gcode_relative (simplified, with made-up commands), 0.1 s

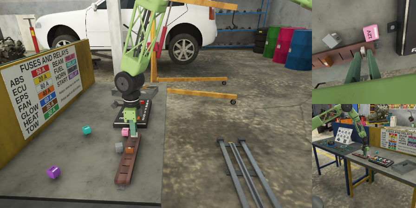R 901 -23 34, 0 0 -100, 39 -92 0, 18. Base. Camera 484 573 510, 42 -81 -42, -89 -45 -2

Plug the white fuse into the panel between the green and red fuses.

G91 G1 X0.1 Y0.2 Z-2.5
